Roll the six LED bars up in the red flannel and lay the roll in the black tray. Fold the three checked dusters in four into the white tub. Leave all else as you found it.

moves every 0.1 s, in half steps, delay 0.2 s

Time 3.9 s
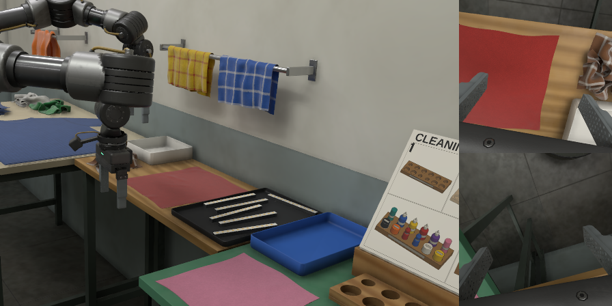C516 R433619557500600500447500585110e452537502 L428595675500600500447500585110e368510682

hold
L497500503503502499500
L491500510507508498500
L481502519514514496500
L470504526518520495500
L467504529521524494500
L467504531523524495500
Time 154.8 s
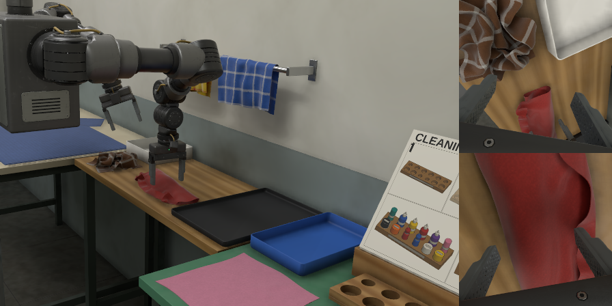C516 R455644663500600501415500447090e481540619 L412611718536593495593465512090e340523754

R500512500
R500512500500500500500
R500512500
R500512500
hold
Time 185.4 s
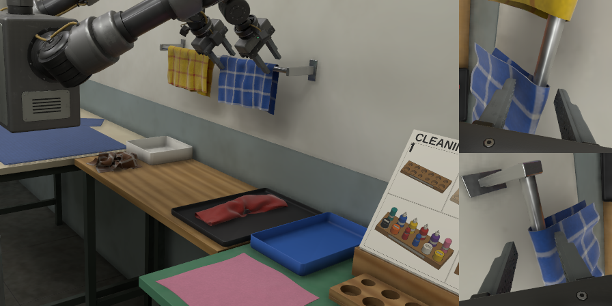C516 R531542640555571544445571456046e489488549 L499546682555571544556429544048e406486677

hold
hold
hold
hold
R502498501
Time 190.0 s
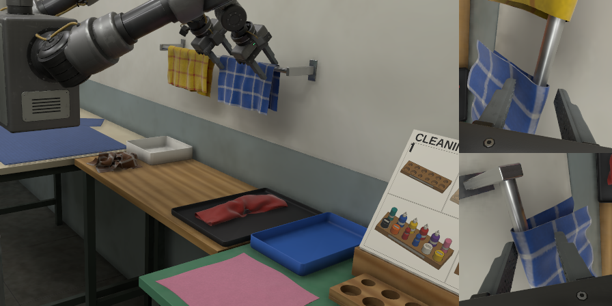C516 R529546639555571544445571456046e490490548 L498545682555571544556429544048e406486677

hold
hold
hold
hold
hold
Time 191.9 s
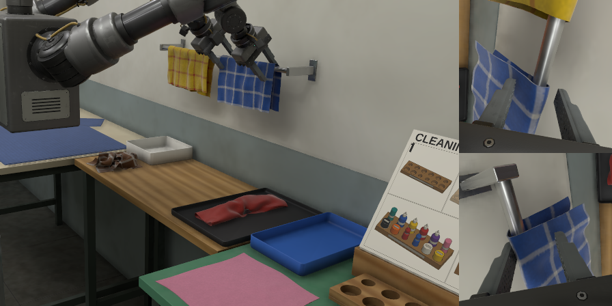C516 R529547639556570544445571456046e490491548 L498545682555571544556429544048e406486677

R503504503
R503502503
hold
hold
hold
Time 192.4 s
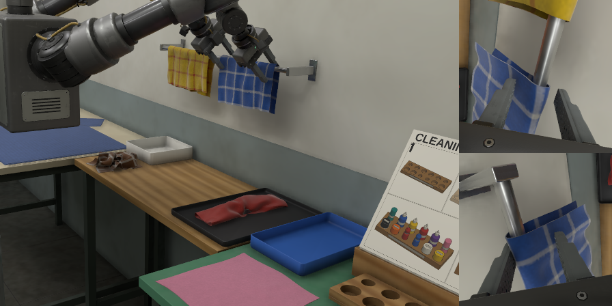C516 R530548640555571544445571456046e491491549 L498545682555571544556429544048e406486677

hold
hold
R501496503
R503494503
R503490503
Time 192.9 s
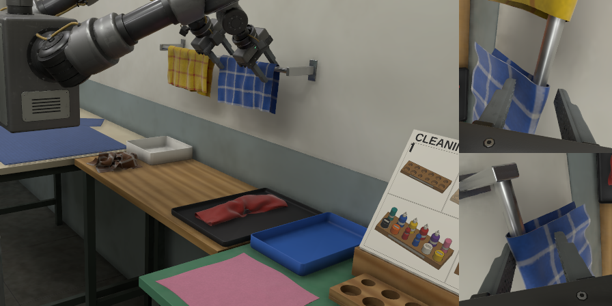C516 R530548640555571544445571456046e491491549 L498545682555571544556429544048e406486677

R502486501
R500482500
R496480499
R496480499
R498480499
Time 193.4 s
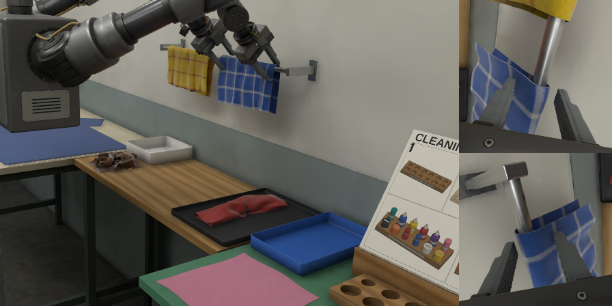C516 R531545640555571544445571456046e490490549 L498545682555571544556429544048e406486677

R502484501
R502490501
R502496501
hold
hold
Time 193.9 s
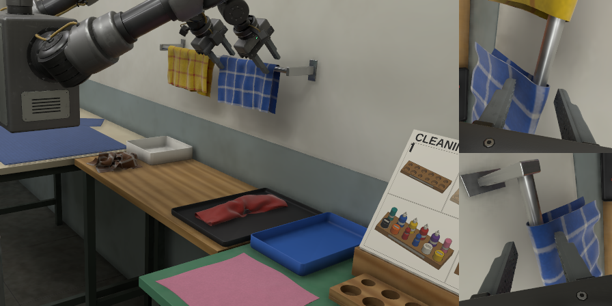C516 R531542640555571544445571456046e489489549 L498545682555571544556429544048e406486677

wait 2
R499498502
R503498503
R504496506
R506496506
R504498506
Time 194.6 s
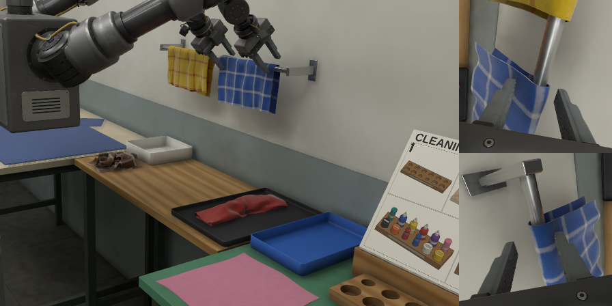C516 R531541640555571544445571456046e489489550 L498545682555571544556429544048e406486677

R505500504
R507500504
R507500504
R506502506
R504504506
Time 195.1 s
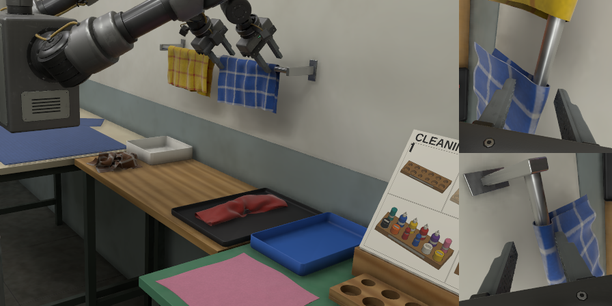C516 R533541641555571544444570456047e490489551 L498545682555571544556429544048e406486677

R504504506
R504506506
R504504506
hold
hold
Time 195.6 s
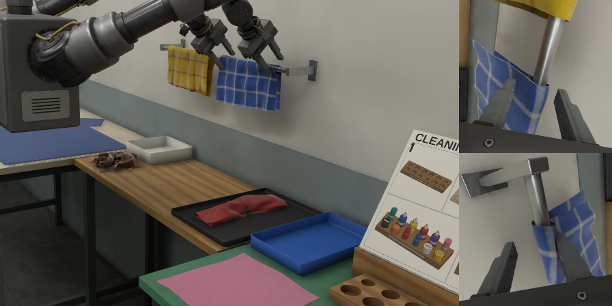C516 R534543642555571544444571456046e490490551 L498545682555571544556429544048e406486677

hold
hold
R498502499
R496504499 L498502499
R493508496 L498504499
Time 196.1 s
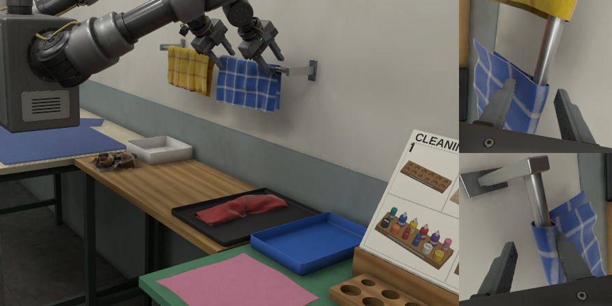C516 R534543642555571544444571456046e490490551 L498545682555571544556429544048e406486677

R492512493 L496506499
R490512492 L496508499
R492512493 L496508499
R490512492 L496506499
R490512492 L496506499
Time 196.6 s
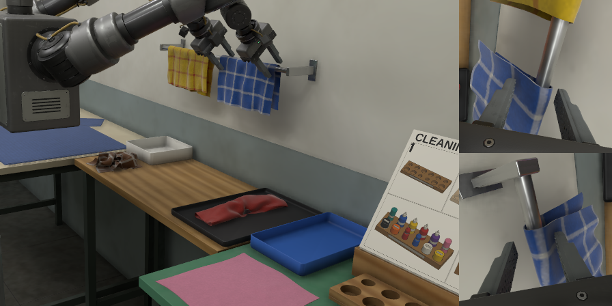C516 R532545641555571544445571456046e491491550 L498547682555571544556429544048e406486678

R491510495
R495506496 L498504499
hold
hold
hold
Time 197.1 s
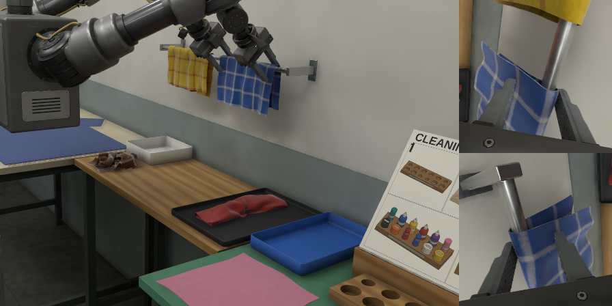C516 R531548640555571544445571456046e491492549 L497548682555571544556429544048e406486678

hold
hold
hold
hold
hold
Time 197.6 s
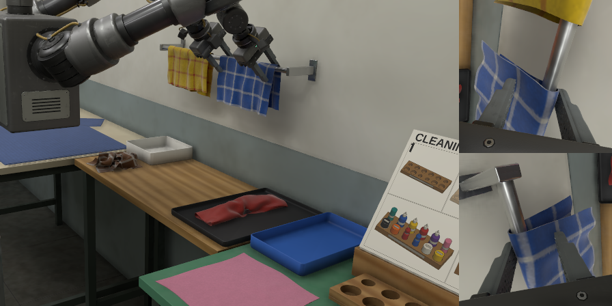C516 R531548640555571544445571456046e491492549 L497548682555571544556429544048e406486678

hold
R496502499 L496500499
R494502498 L495502496
R496504499
R498504499 L498502499
R501506503
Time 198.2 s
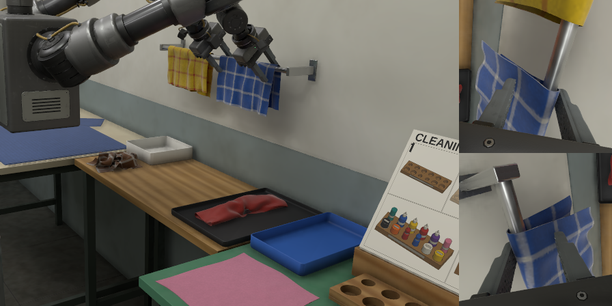C516 R530548640555571544445571456046e491492549 L497548681555571544556429544048e406486678

R503506503 L501502503
hold
hold
hold
hold
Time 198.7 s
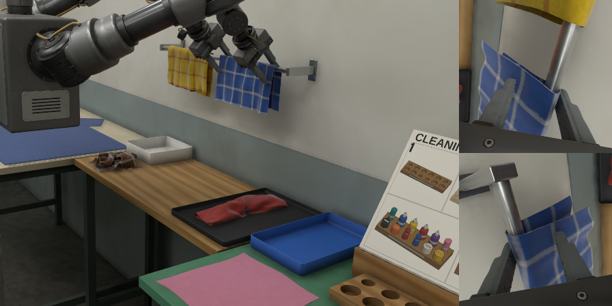C516 R531549640555571544445571456046e491493549 L497549682555571544556429544048e406486679

R501498503500500500495 L502498501498500499493
R505496504500500500490 L503494503498500499487
R505494504 L505494504
R505492504500500500490 L502498501500500500494
R501494503500500500494 L504496501
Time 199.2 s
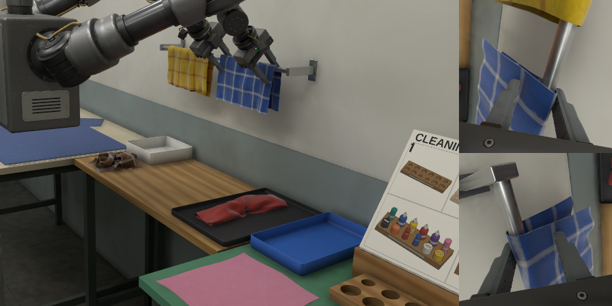C516 R531548641556570544445571456038e491492550 L498548682556571544555429544036e406486679

R503494503500500500490 L502498501500500500494
L502496501
R500498500 L500498500499500502500
hold
hold
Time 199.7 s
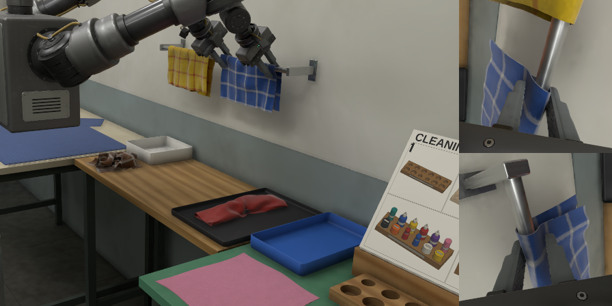C516 R532547641555570544445571456025e491492550 L499547683556570544555429544025e406487678

L500500500
R500498500500500500496 L500500500500500500495
hold
L500498500
hold
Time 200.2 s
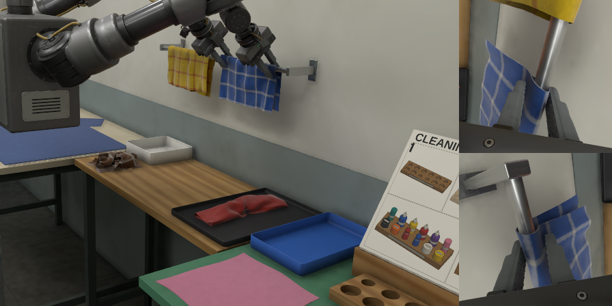C516 R533547641555570544445571456021e491492550 L499546683555571544555429544021e406487678

R498500499500500500497 L499500497500500500497
hold
hold
hold
R498502499500500500497 L499502497500500500497
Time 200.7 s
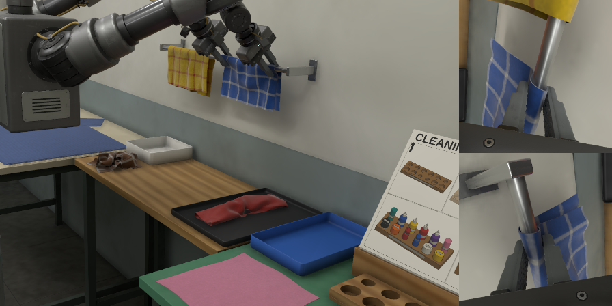C516 R533547642556570544445571456019e491492550 L499546683556571544555429544019e406487678

hold
hold
hold
hold
hold
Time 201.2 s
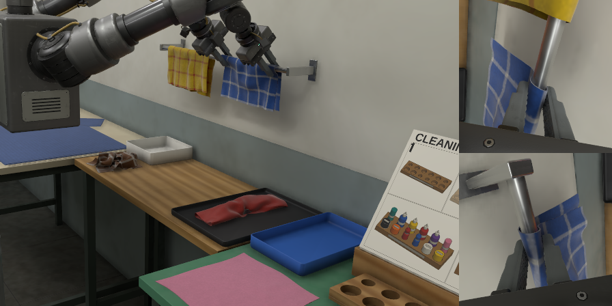C516 R533546642556570544445571456019e491492550 L499546683556570544555429544019e406487678

R495498496 L495498496
R494494494 L494496494
R490492492 L492494493
R489490490 L490492492
R489488490 L488490492
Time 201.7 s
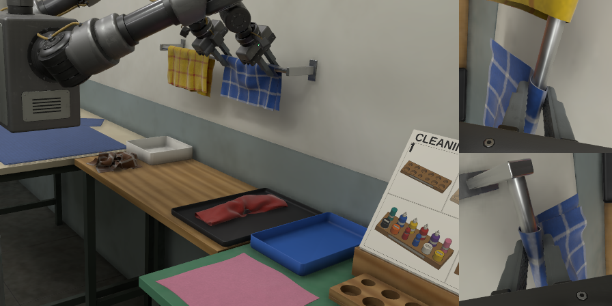C516 R532546641556570544445571456019e491492550 L499546683556570544555429544019e406486678

R490488492499500502494 L488490492500500500494
R490490492 L490492492
R491492495500500500491 L492492493499500502491
R492492493 L492494493
R490490492 L490492492
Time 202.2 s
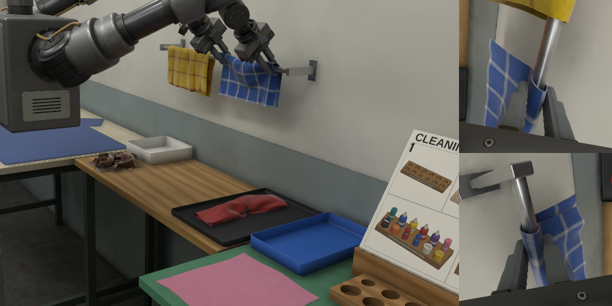C516 R531544640555571544444571456018e490491549 L498544682556570544555429544018e405485678

R488488492 L489490490
R486486491 L487488489
R486486491 L487486489
R487484489 L487486489
R485484489 L485484489
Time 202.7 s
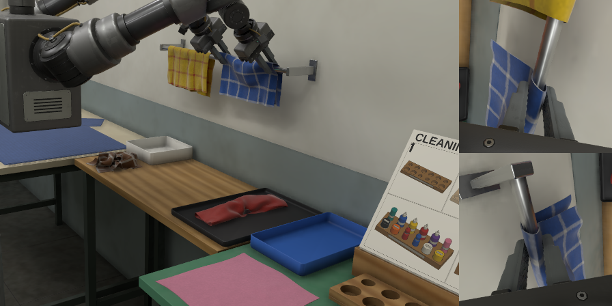C516 R531544640555571544444571456018e490490548 L498544682555571544556430544018e405484678

R483482488 L483484488
R485484489 L483484486
R492490493498500499495 L492492493500500500495
R497494497497500501495e490486497 L497492497500500500495
R495492496499500502495 L496492499
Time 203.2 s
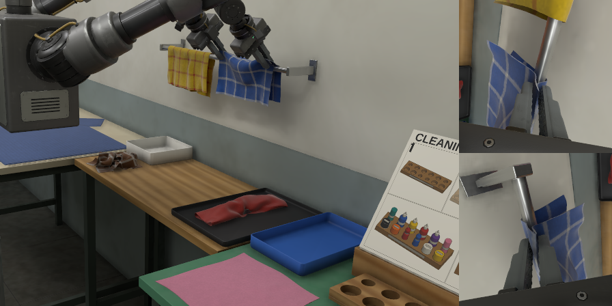C516 R528541637556570544445571457009e489489547 L494541679556571544555429544009e404482677

R493490496 L492490498
hold
R496496499
hold
hold
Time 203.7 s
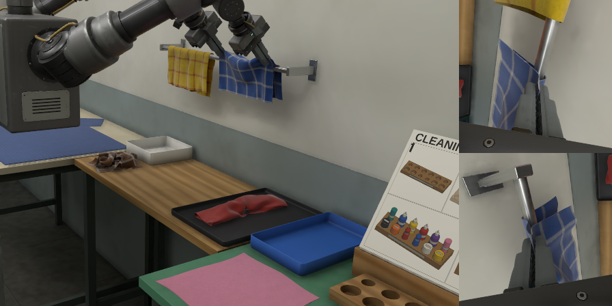C516 R527539637555571544444571456003e488487546 L493539679556571544555429544003e403481677

hold
hold
hold
hold
hold
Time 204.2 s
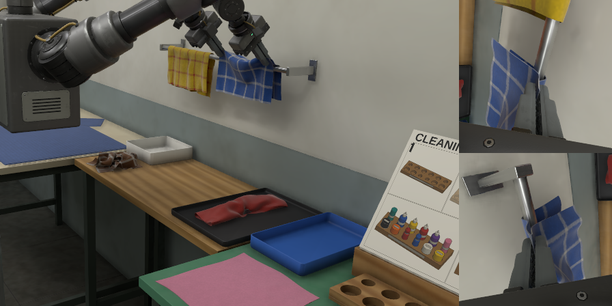C516 R527540637555571544444571456003e488487546 L494540679555571544555429544003e403481677

hold
hold
hold
hold
hold
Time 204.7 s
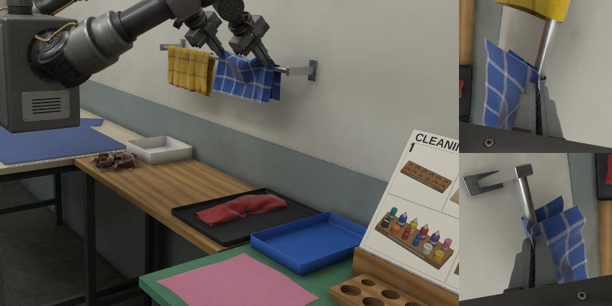C516 R527540637555571544444571456003e488487546 L494540679555571544555429544003e403481677

hold
hold
hold
hold
hold
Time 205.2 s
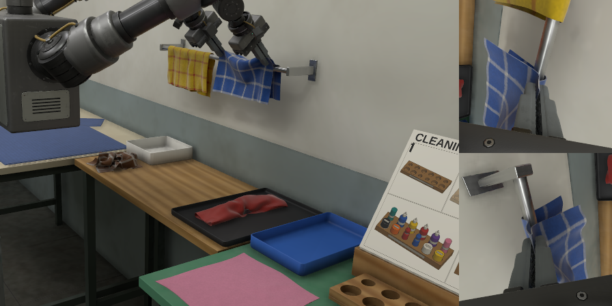C516 R527540637555571544444571456003e488487546 L494540679555571544555429544003e403481677

hold
hold
hold
hold
R498498499 L498498499
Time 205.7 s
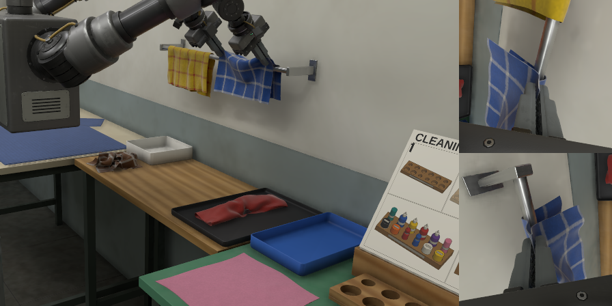C516 R527540637555571544444571456003e488487546 L494540679555571544555429544003e403481677

R495490496 L495492496
R490482492 L490482492499500502500
R483472486497500501500 L483472486497500501500
R477466480 L476464482497500503500
R471464478497500503500 L471462480
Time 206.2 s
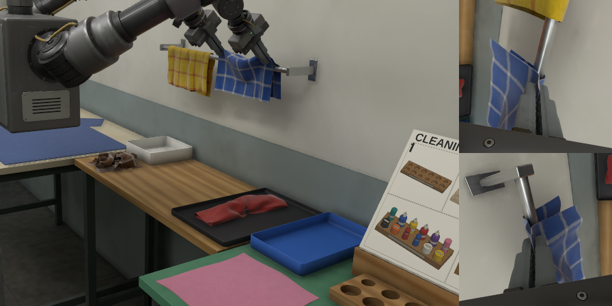C516 R526538636555571544444571456003e487486545 L493538678555571544556430544003e402479677

R469468477497500503500 L468468477497500503500
R468476475497500503500 L468476477497500503500
R466484474497502503500e477474480 L466484476496500505500e480474489
R461492471496500505500e471468478 L462492473496500505500e477470486
R456496467494500506500e471470478 L454496468496500507500e472466482
